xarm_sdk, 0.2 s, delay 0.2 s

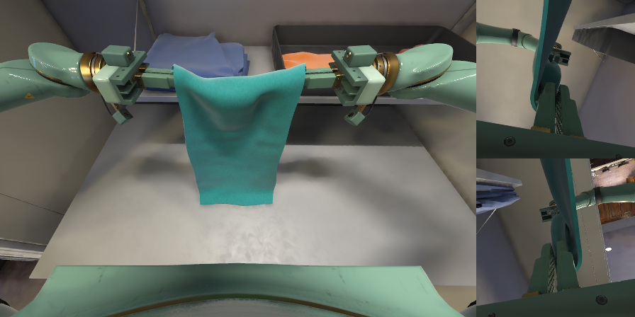R 435 -107 381, 1 100 -7, -100 2 6, 5. L 438 109 379, -1 -100 -7, 100 -1 -8, 4. Base. Head 0 56. Camera 136 0 564, 56 0 -83, 0 -100 0
right.set_servo_cartesian([435.5, -107.3, 381.2, 139.8, 85.0, -131.0])
right.set_gripper_position(41)
left.set_servo_cartesian([437.7, 108.8, 379.0, -131.8, 84.2, 137.8])
left.set_gripper_position(31)
base.move(0.0, 0.0, 0.0)
head.move(0.1, 56.1)

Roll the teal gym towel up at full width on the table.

right.set_servo_cartesian([440.1, -107.1, 385.0, 100.2, 69.3, -171.0])
right.set_gripper_position(54)
left.set_servo_cartesian([442.3, 109.6, 383.2, -100.8, 68.3, 169.5])
left.set_gripper_position(0)
head.move(0.2, 56.1)
